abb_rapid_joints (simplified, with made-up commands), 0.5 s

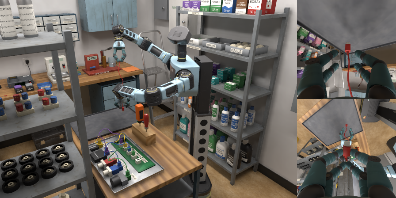R joints 122 26 -87 66 -52 97 51, 497 -60 448, 0 42 -91, -100 0 0, 12, tips 19 -13 131, 19 14 131, -19 4 132, -19 -6 132. L joints 83 39 -92 91 -65 57 36, 495 23 133, -6 -63 -77, 99 -10 1, 38, tips 18 27 131, 19 -27 131, -19 -27 131, -19 27 131. Torso joints 738. Base. Camera 432 1649 884, -7 -91 -40, -100 9 -2
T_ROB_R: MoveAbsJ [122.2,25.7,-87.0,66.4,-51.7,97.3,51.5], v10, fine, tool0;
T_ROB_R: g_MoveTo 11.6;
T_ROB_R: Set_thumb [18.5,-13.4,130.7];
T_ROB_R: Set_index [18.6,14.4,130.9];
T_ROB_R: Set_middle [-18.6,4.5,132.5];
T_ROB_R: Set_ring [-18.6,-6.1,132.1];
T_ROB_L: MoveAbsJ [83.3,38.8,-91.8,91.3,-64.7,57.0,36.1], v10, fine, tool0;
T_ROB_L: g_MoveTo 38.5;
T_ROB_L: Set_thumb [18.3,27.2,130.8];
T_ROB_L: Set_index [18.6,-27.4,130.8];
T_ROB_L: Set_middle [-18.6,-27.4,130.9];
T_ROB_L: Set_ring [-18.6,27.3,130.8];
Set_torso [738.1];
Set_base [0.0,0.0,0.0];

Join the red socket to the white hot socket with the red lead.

T_ROB_R: MoveAbsJ [122.2,25.8,-86.9,66.5,-51.7,97.3,51.5], v10, fine, tool0;
T_ROB_R: g_MoveTo 0.0;
T_ROB_R: Set_thumb [18.5,-2.4,127.0];
T_ROB_R: Set_index [18.6,-2.7,124.0];
T_ROB_R: Set_middle [-18.6,-15.5,121.8];
T_ROB_R: Set_ring [-18.6,12.5,122.7];
T_ROB_L: MoveAbsJ [84.3,33.7,-93.5,88.0,-66.8,59.3,36.3], v50, fine, tool0;
T_ROB_L: g_MoveTo 39.6;
T_ROB_L: Set_thumb [18.3,27.6,130.9];
T_ROB_L: Set_index [18.6,-28.8,130.8];
T_ROB_L: Set_middle [-18.6,-28.8,130.9];
T_ROB_L: Set_ring [-18.6,28.7,130.8];
Set_base [0.0,0.1,0.0];
